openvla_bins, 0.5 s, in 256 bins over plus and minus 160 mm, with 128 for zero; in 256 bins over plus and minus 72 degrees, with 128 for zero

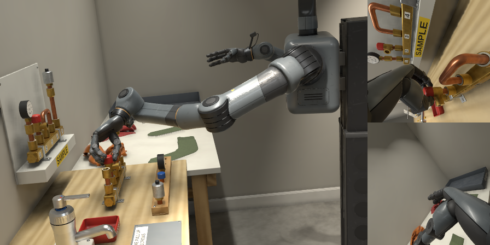R 144 -281 2022, -86 39 -33, -44 -23 87, 96, tips 17 -13 122, 29 106 123, 6 107 125, -18 107 121. L -236 115 1432, 25 85 -46, 96 -15 24, 21, tips 13 -31 122, 25 -68 124, 6 -69 125, -14 -61 121. Base. Camera 579, -10 -96 -25

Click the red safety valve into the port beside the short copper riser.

128 128 128 128 128 128 255 128 128 128 128 128 128 128 128 128 128 128 128 128 131 129 128 128 127 12 128 128 128 128 128 128 128 127 129 128 128 128 128 128 128
